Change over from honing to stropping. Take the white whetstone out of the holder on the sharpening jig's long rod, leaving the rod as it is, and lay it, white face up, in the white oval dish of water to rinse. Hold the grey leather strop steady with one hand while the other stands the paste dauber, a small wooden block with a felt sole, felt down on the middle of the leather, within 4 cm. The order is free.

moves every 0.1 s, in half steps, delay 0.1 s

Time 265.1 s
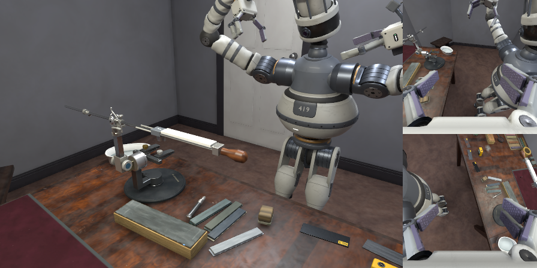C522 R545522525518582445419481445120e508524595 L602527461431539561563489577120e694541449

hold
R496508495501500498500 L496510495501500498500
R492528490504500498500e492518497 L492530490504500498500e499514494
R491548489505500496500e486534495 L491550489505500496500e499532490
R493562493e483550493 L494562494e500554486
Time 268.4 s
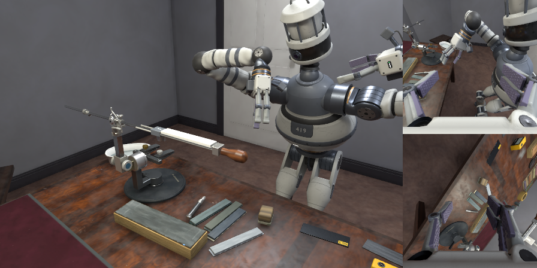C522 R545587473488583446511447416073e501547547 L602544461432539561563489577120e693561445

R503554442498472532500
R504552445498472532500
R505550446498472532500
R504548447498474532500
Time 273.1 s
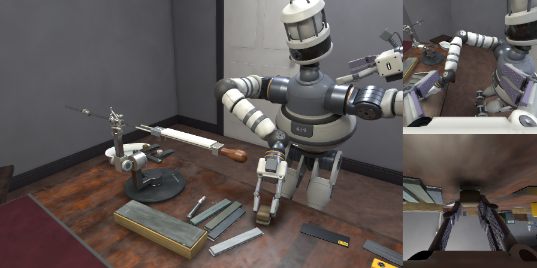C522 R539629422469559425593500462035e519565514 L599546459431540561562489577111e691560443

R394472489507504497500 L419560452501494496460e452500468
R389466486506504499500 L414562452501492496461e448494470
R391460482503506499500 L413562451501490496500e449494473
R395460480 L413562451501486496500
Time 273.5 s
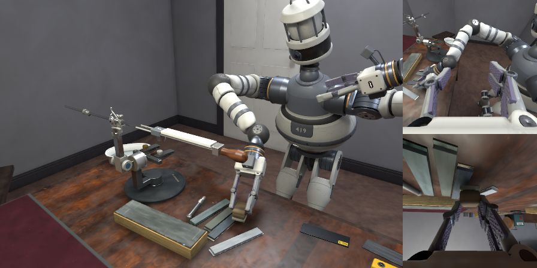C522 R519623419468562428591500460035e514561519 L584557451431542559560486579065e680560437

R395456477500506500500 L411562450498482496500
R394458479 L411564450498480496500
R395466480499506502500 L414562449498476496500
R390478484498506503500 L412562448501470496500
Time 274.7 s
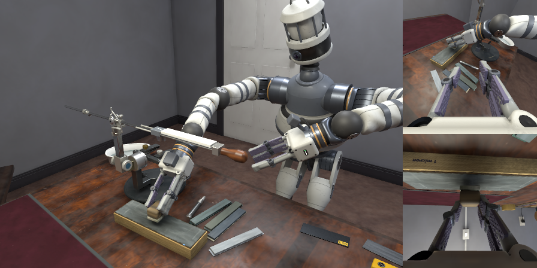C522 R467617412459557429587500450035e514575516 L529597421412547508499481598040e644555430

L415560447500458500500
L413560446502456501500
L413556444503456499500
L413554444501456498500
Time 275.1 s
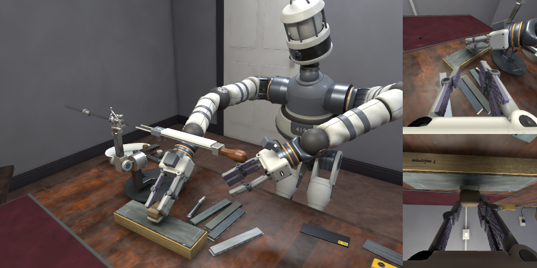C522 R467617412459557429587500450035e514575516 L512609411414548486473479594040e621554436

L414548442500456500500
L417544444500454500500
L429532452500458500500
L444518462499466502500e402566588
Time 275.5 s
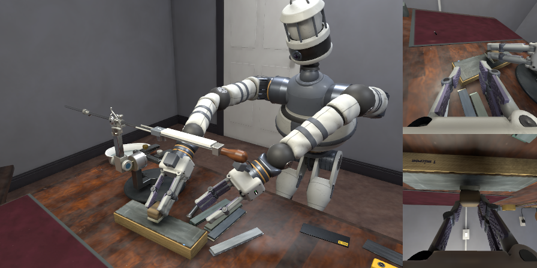C522 R467617412459558429587500450035e514575516 L498619401420550466450478584040e596563450

L460502480498478503500e435554567
L476492496e466528540
Le486508517
hold
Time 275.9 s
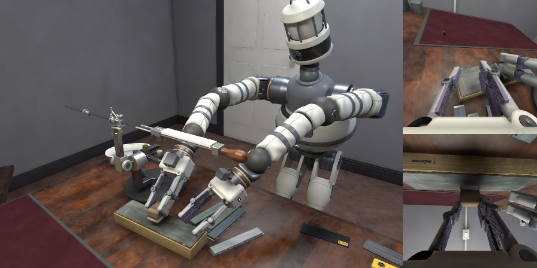C522 R467617412459557429587500450035e514575516 L491620398424549456441478578040e588571459

hold
hold
L500498500
L498504499
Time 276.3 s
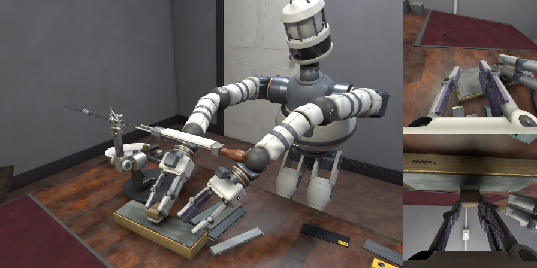C522 R467617412459558429587500450035e514575516 L491620398425548456440478577040e588571459

L497518501
L496528502
L496526502
L499518502
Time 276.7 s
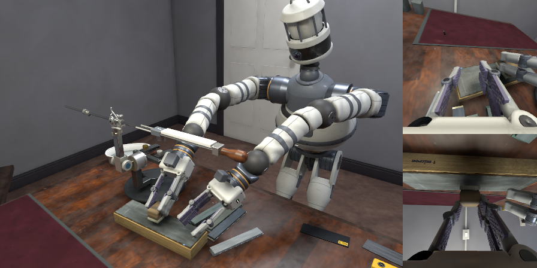C522 R467617412459558429587500450035e514575516 L490623398425548456440478577040e587575459

L500518500
R499504502 L501514498
R499516504499500502500
R498522506
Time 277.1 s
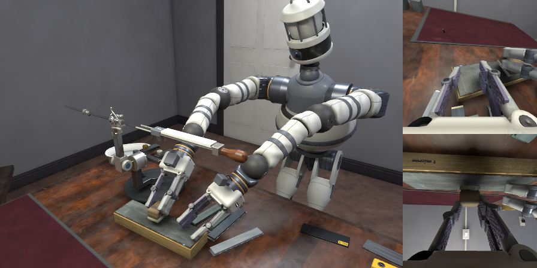C522 R467618413459557429587500450035e514575516 L490625398424547455441478577040e587577459

R498522503
R497514501 L500512500501500498500
hold
R500504500502498501521
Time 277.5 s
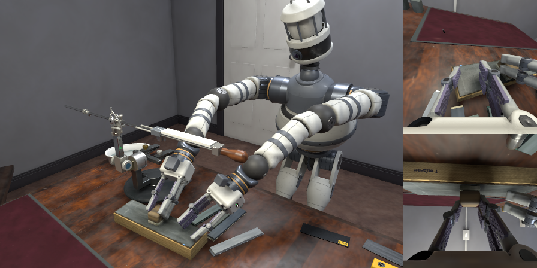C522 R467621414459557429587500450035e513576517 L490625398424547456441478577040e587577459

hold
R498504499
hold
hold
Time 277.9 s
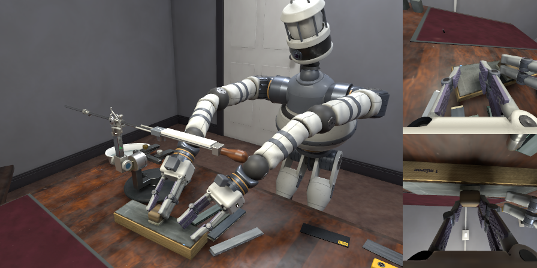C522 R467621414459557428587500451035e513576517 L490625398424547456441478577040e587577459

hold
hold
hold
hold
hold
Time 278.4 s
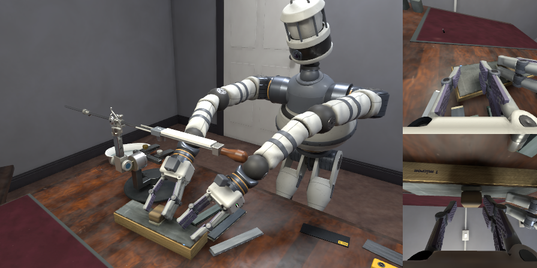C522 R467621414459557429587501451056e513576517 L490625398424547456441478577040e587577459

hold
hold
hold
R498502496
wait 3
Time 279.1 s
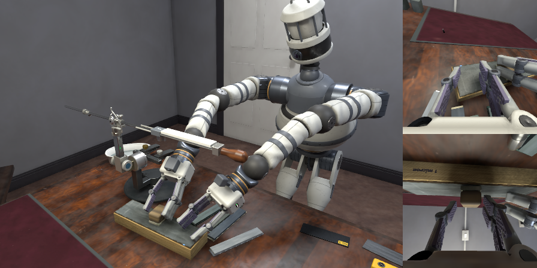C522 R467621413459557429587501451056e513577517 L490625398424547456441478577040e587577459

R505496513
R514492526500500500492 L502510501
R525486546e454446554 L502504501
R532486556502498501500e454450565 L503494499501500498522
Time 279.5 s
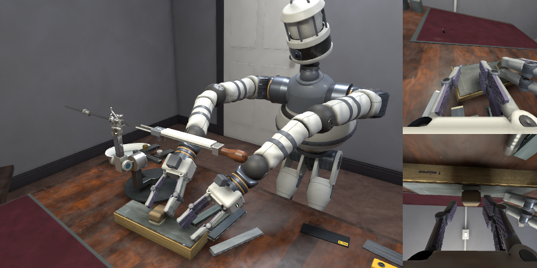C522 R470620418459557429587501451056e508570523 L490625398424547456441478577040e587576459

R531480550501488510500e460458563 L504482501507504500500
R526474537500476517500e470466555 L506470499514506505500
R525470527502470523500e476476546 L508468496523506513500
R526462522502470526500e481472545 L511470495530506520500
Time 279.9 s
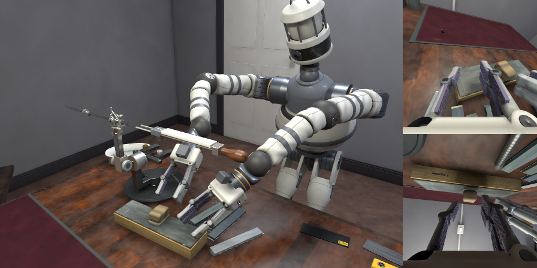C522 R475615426463553424592510462048e501563534 L491620398421548462444469577062e590572455

R528450519501470527500 L518472498534502525500
R531444518501470527500 L527474503535498526500
R532432514501472527500 L533460512534494528500
R533430512501472527500 L543456519533492527500
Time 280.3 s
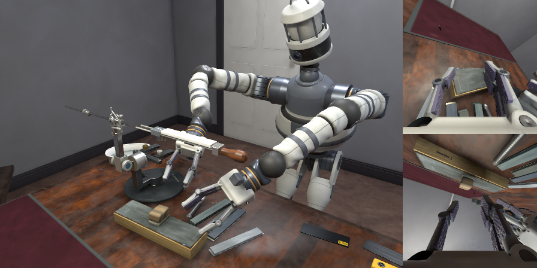C522 R481604430469547417594528480048e500556542 L496614398414542471450443566062e602568443

R532428510502472530500 L549448524531490526500
R530422508502472530500 L554438524530488527500
R528422505502474530500e522442517 L553428521530486527500
R529424500503476531500e531438511 L554424517529484529500
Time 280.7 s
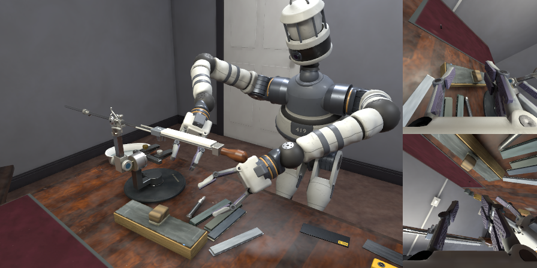C522 R487589432476542412588547498048e503544546 L506602403410531470457423548062e622567432

R525428495506478531500e544432503 L552420513527484528500
R520436492508478532500e562426486 L548420508527482528500
R512438486508480532500e583422469 L541418504526482530500
R503444481510482531500e606426451 L534422499526480530500
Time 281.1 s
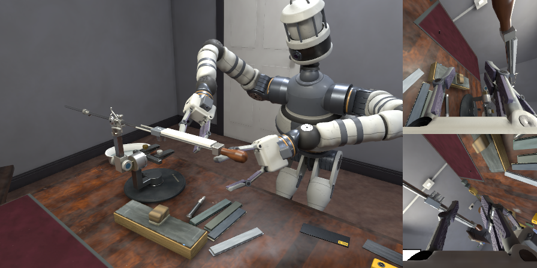C522 R491576430480540411575564513048e514531544 L515586405409520464469409529062e635569428

R496448473515484532500e622442430 L524426492523480530500e521526495
R489450466516488533500e619470416 L516434487523480530500e505536496
R487456462519490532500e601500414 L506446484522480532500e488554499
R485462461522490532500 L497458483520480531500e474562502
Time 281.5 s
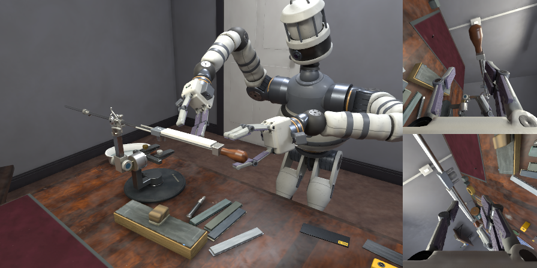C522 R489565424480546413558577527048e536524529 L519572403412508454486402510062e637575427

R486470464526492530500 L490476483517482526500e467564507
R488480468527494528500 L488490485513486521500e467556509
R492488476522494522500 L491496492e478536507
R496498485516496516500 Le491518503
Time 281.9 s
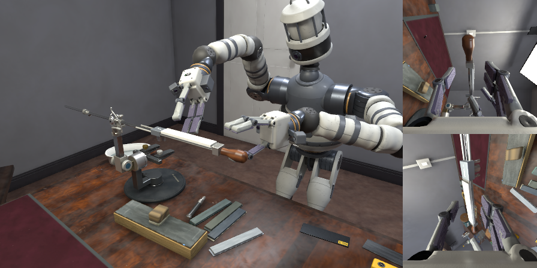C522 R488561418476556421541580544048e542532517 L517568400416501446499400500062e631585429

R496502492509498508500
R498500496
L500502500
hold
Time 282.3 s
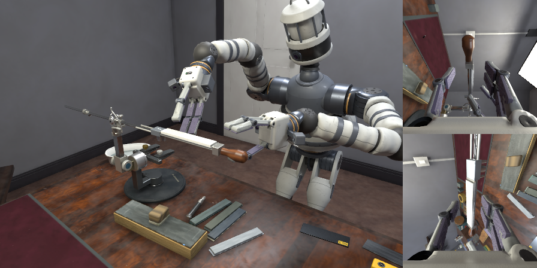C522 R487561417474559423538579548048e541535515 L517568400416500446499400501062e631585429

hold
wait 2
R502498501
hold
hold
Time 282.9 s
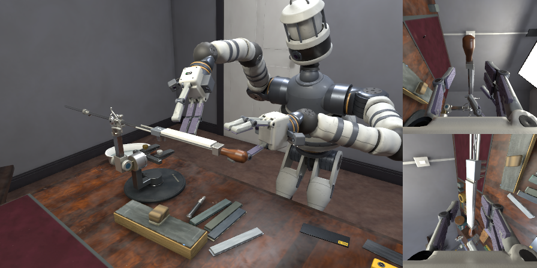C522 R487561417474559423538579548048e542535515 L517568400416500446499400501062e631585429

hold
R496512488501500498500 L475500483500500500478e476508508
R494522477504502498500 L452498470500502500500e451506515
R490526472 L441500465
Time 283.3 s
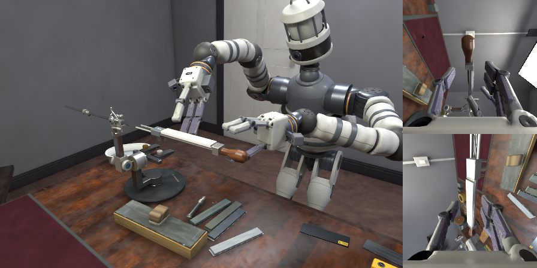C522 R487563415474560424539578548048e540538513 L513568397415501447499400500062e626586430

R491520477 L452500470
R494514484 L473500482
R496512485
R497508491
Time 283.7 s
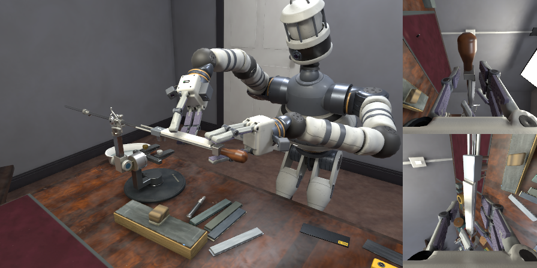C522 R486566411474560425539578549048e535547510 L506568393415500447499400501040e620585432

hold
hold
R500500500500500500460 L500500500500500500477
R498500499500500500460
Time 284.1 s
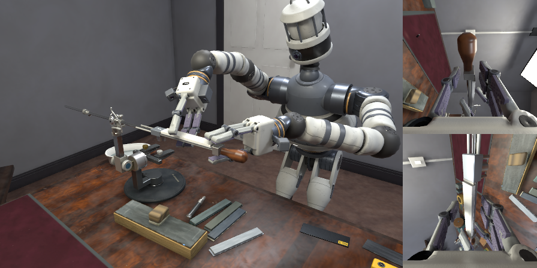C522 R485566411474560424539578549048e535548510 L506568393415500447499400501040e620585432

R498500499500500500460
hold
R500500500500500500460
R500500500500500500469
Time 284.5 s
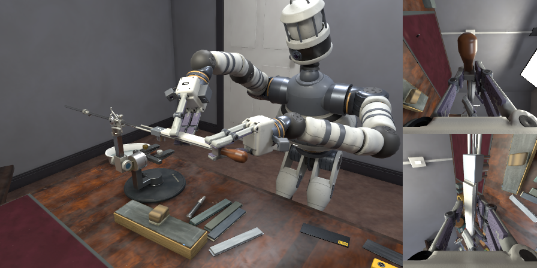C522 R485566411474560425539578549024e534548510 L506568393415500447499400500021e620585432

R500500500 L501500503500500500500
L501500503500500500507
hold
hold
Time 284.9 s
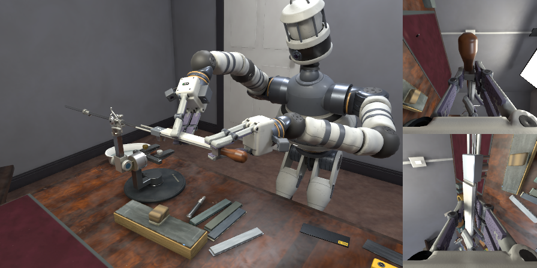C522 R485566411474560424539578548023e535547510 L506568393415500447500400500021e620585432

hold
hold
hold
hold
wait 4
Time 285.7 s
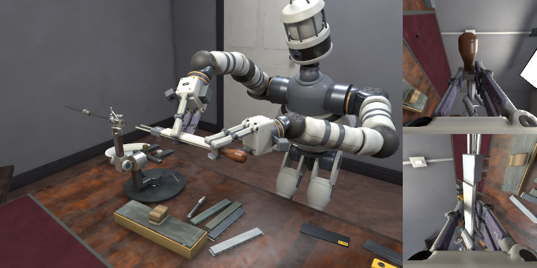C522 R485566410473559424538579548022e535547510 L506568393415500447500400500021e620585432

hold
hold
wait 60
Re486500507
hold
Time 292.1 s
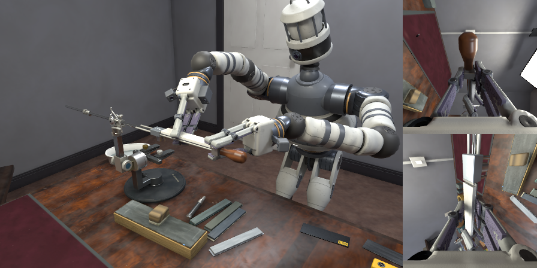C522 R485567410473559424538579548022e534547510 L506568393415500447500400500021e620585432

Re481500511
hold
Re480504508
hold
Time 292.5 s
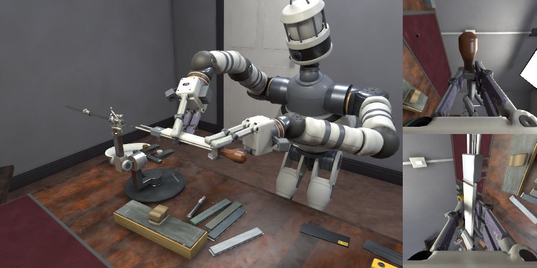C522 R485567410473560424538579548022e532547512 L506568393415500447500400500021e620585432

Re481506507
hold
Re482510505
hold
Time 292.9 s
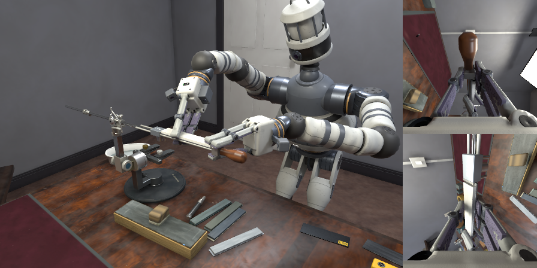C522 R485566410473560424539579548022e529547513 L506568393415500447500400500021e620585432

Re483512503
hold
Re487514498
hold
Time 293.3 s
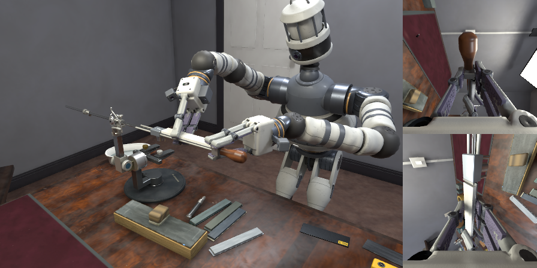C522 R485566410473560424539579548021e527549514 L506568393415500447500400500021e620585432

Re488516499
R502498504499504497500
R506498509499510497500
R512498515499520497500
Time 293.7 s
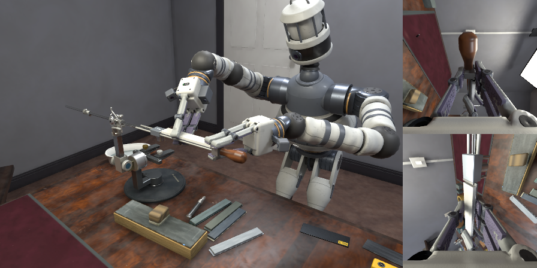C522 R485567410472559424539579548021e524549516 L506568393415500447500400500021e620585432

R515498520501526496500
R520500521502530494500e509468516
R522500522502530494500 L499500497
R524500521502532494500
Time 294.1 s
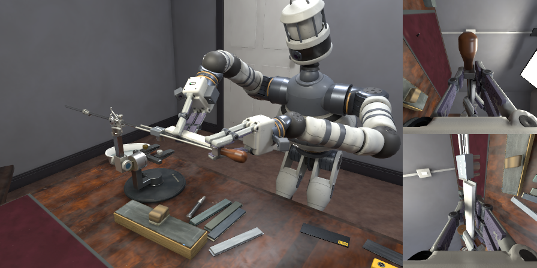C522 R487566413459559430545579540020e525542519 L506568394415501447499400499021e620585432

R525500520502532494500
R527500518499532494500
R526500515499532494500e531492487
R519500511499522494500
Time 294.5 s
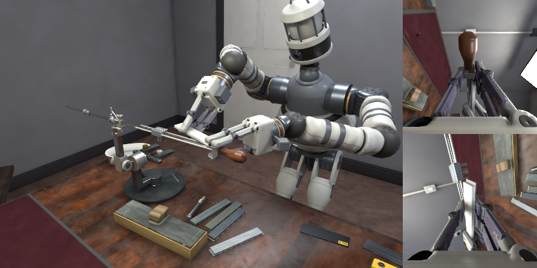C522 R492566417445558441553580529020e531538518 L506568394415501447499400500021e620585432

R511500505
hold
R504498501499502494500
hold
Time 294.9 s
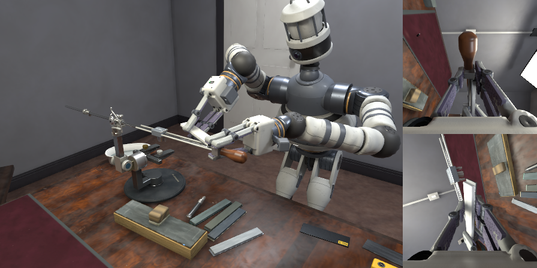C522 R493566418441559445555580526020e533538517 L506568394415501447499400500021e620585432

hold
R504500501499502494518
hold
R504500501499500494500
hold
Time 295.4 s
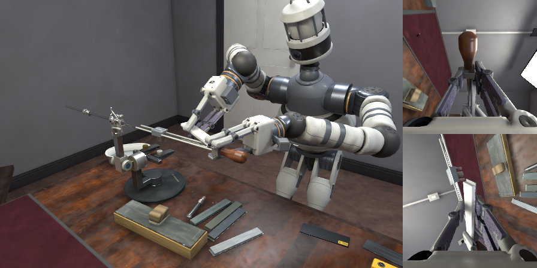C522 R493566418441559445555579525021e533538517 L506568394415501447499400500021e620585432

hold
hold
R500500500499500494500
R499498502498494484500
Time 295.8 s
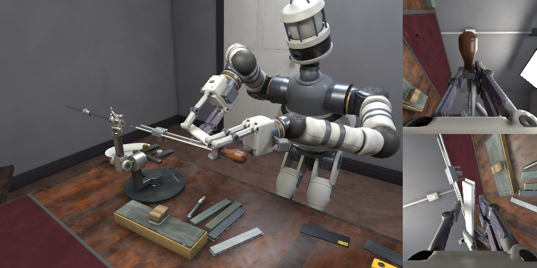C522 R494566418442560445557578525038e532538517 L506568394415500447500400500021e620585432

R499496502498488477500
R498496503497486472500
R499498502498486470500 L500500500
R498498503497486469500
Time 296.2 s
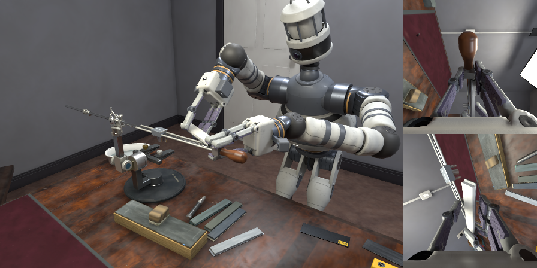C522 R493566419459568440568567529038e528540519 L506568394415500447500400500021e620585432

R499496502497486472500
R499496502497488472500
R502496501498488474500
R500498500498492484500
